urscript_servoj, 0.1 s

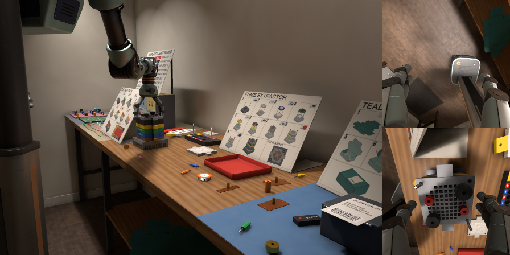R joints 31 -2 67 -1 -97 51, 577 -224 155, 0 0 -100, 63 -77 0, 117, tips 0 -68 146, 12 67 147, -12 67 147. L joints -5 24 123 27 -115 105, 367 309 222, 0 0 -100, 0 -100 0, 126, tips 0 75 145, 12 -74 147, -12 -74 147. Torso joints 891. Base. Camera -797 -615 350, 97 13 -18, 14 -99 0
servoj([0.5345, -0.0271, 1.1629, -0.0232, -1.6994, 0.8941]) # right
rq_move(18) # right
set_thumb([0.000, -0.068, 0.146]) # right
set_index([0.012, 0.067, 0.147]) # right
set_middle([-0.012, 0.067, 0.147]) # right
servoj([-0.0887, 0.4249, 2.1530, 0.4715, -2.0092, 1.8241]) # left
rq_move(0) # left
set_thumb([0.000, 0.075, 0.145]) # left
set_index([0.012, -0.074, 0.147]) # left
set_middle([-0.012, -0.074, 0.147]) # left
set_torso([0.891])
set_base([0.000, 0.000, 0.0000])

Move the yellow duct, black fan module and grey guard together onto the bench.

servoj([0.5331, -0.0265, 1.0769, -0.0225, -1.6087, 0.8961]) # right
rq_move(32) # right
set_thumb([0.000, -0.061, 0.148]) # right
set_index([0.012, 0.062, 0.148]) # right
set_middle([-0.012, 0.061, 0.148]) # right
